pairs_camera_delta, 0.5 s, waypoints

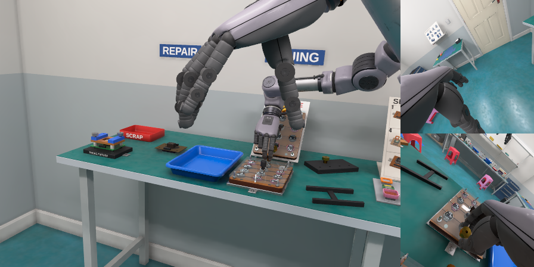R 244 75 1194, -5 96 26, -37 23 -90, 22, tips 15 29 124, 22 67 126, 5 65 126, -11 40 66, -27 38 59. L 46 -19 371, -4 97 25, 100 5 -6, 96, tips 15 12 123, 26 -105 124, 5 -106 125, -16 -106 122, -40 -102 103. Base. Camera 421, 4 -97 -25

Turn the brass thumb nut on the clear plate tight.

R: position x=+1 y=-1 z=-3 rotation rx=-0.6 ry=-7.0 rz=-2.7 grip=-21 thumb thumb_x=+2 thumb_y=+27 thumb_z=-11 index index_x=-1 index_y=-17 index_z=-5 middle middle_x=+0 middle_y=-16 middle_z=-7 ring ring_x=+0 ring_y=+0 ring_z=-3 little little_x=+0 little_y=+0 little_z=-2 | L: position x=+0 y=+0 z=+0 rotation rx=+0.1 ry=+0.0 rz=+0.0 | base forward=+0 left=+0 turn_left=+0.0
